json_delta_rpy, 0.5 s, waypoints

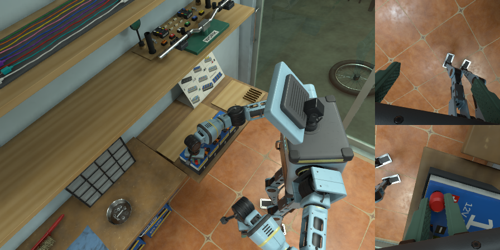R 567 7 129, 1 0 -100, 100 -7 1, 21. L 312 381 229, 0 0 -100, 15 -99 0, 104. Base. Camera 357 728 1474, 17 -59 -79, -98 -10 -14

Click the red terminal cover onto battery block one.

{"right": {"position": {"x": 0.2, "y": 0.1, "z": -13.9}, "grip": 0.00}, "base": {"forward": 0.1, "left": 0.0, "turn_left": 0.0}}
